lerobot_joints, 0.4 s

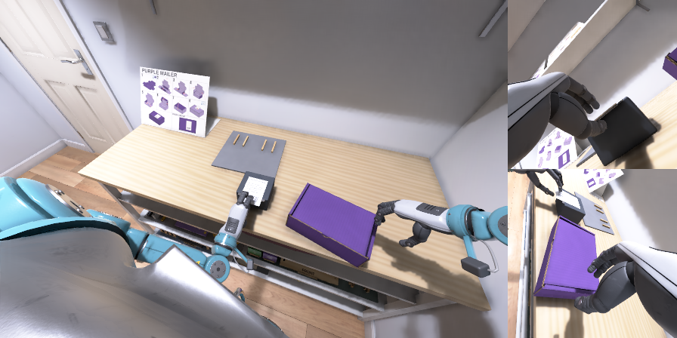R joints 38 25 -27 100 56 -85 -26, 487 -132 967, 0 0 -100, 47 88 0, 50, tips 15 14 124, 21 79 125, 4 80 125. L joints 7 42 -69 101 -84 -86 118, 395 256 881, 85 23 -47, -45 -12 -88, 24, tips 15 -28 124, 21 -65 125, 4 -67 125. Torso joints 371. Base. Head 34 47. Camera 113 44 1427, 57 38 -73, 56 -83 0
{"right_j1.pos": 38.2, "right_j2.pos": 24.6, "right_j3.pos": -26.9, "right_j4.pos": 100.3, "right_j5.pos": 56.3, "right_j6.pos": -84.7, "right_j7.pos": -25.8, "right_grip.pos": 52, "right_thumb_x.pos": 14.9, "right_thumb_y.pos": 14.2, "right_thumb_z.pos": 124.5, "right_index_x.pos": 21.3, "right_index_y.pos": 79.0, "right_index_z.pos": 125.4, "right_middle_x.pos": 4.1, "right_middle_y.pos": 79.7, "right_middle_z.pos": 125.2, "left_j1.pos": 7.3, "left_j2.pos": 42.0, "left_j3.pos": -68.9, "left_j4.pos": 101.4, "left_j5.pos": -83.7, "left_j6.pos": -85.7, "left_j7.pos": 117.8, "left_grip.pos": 25, "left_thumb_x.pos": 15.4, "left_thumb_y.pos": -27.6, "left_thumb_z.pos": 124.1, "left_index_x.pos": 21.0, "left_index_y.pos": -65.5, "left_index_z.pos": 125.3, "left_middle_x.pos": 4.3, "left_middle_y.pos": -67.5, "left_middle_z.pos": 125.1, "t1.pos": 371.4, "forward.pos": 0.0, "left.pos": 0.0, "turn_left.pos": 0.0, "pan.pos": 33.8, "tilt.pos": 47.0}

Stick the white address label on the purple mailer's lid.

{"right_j1.pos": 38.2, "right_j2.pos": 24.6, "right_j3.pos": -26.8, "right_j4.pos": 100.3, "right_j5.pos": 56.3, "right_j6.pos": -84.8, "right_j7.pos": -25.7, "right_grip.pos": 52, "right_thumb_x.pos": 15.1, "right_thumb_y.pos": 13.9, "right_thumb_z.pos": 124.5, "right_index_x.pos": 21.3, "right_index_y.pos": 79.5, "right_index_z.pos": 125.4, "right_middle_x.pos": 4.0, "right_middle_y.pos": 80.3, "right_middle_z.pos": 125.2, "left_j1.pos": 9.3, "left_j2.pos": 42.2, "left_j3.pos": -69.8, "left_j4.pos": 100.5, "left_j5.pos": -82.1, "left_j6.pos": -85.4, "left_j7.pos": 118.3, "left_grip.pos": 22, "left_thumb_x.pos": 15.4, "left_thumb_y.pos": -29.0, "left_thumb_z.pos": 124.2, "left_index_x.pos": 21.0, "left_index_y.pos": -63.4, "left_index_z.pos": 125.2, "left_middle_x.pos": 3.3, "left_middle_y.pos": -66.9, "left_middle_z.pos": 125.0, "t1.pos": 370.8, "forward.pos": 0.1, "left.pos": 0.0, "turn_left.pos": 0.0, "pan.pos": 33.7, "tilt.pos": 47.0}
